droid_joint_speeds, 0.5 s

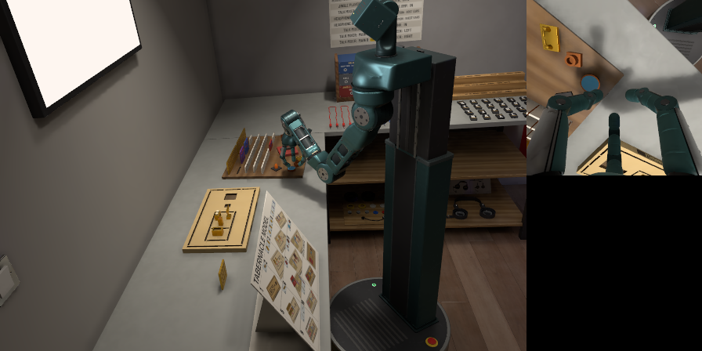R joints 74 28 106 -25 -101 -152, 161 -454 85, 0 0 -100, 42 91 0, 40, tips 0 -28 153, 25 14 153, -25 14 153. Torso joints 605. Base. Camera 902 1112 992, -31 -82 -48, -91 41 -11

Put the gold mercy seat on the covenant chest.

[0.12, 0.14, -0.25, 0.02, 0.11, 0.03, 0.73, 0.000, 0.000, 0.000, 0.000, 0.000, 0.000, 0.000, 0.000, 0.000, 0.000, 0.000, 0.000, 0.000]
